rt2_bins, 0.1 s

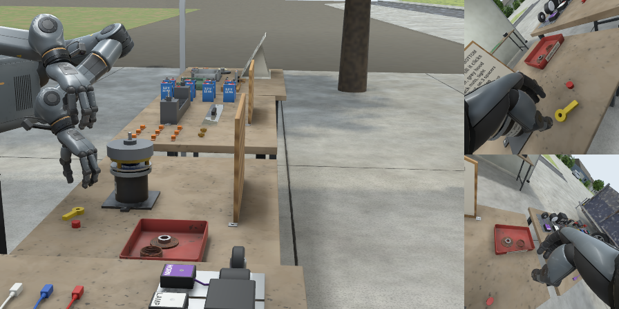R 604 -265 292, 1 1 -100, 93 -37 1, 33, tips 17 22 123, 26 71 124, 6 71 124, -13 40 67. L 483 -139 94, 0 0 -100, -100 7 0, 44, tips 17 -17 124, 26 -77 125, 6 -77 125, -13 -40 66. Base. Camera 1490 -1343 591, -40 87 -27, 91 42 1

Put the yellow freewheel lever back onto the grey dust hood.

0 128 128 128 128 128 128 168 128 128 128 128 128 128 128 128 128 128 128 128 127 127 122 127 128 129 138 128 128 128 128 128 128 128 128 128 128 128 128 128 128 128
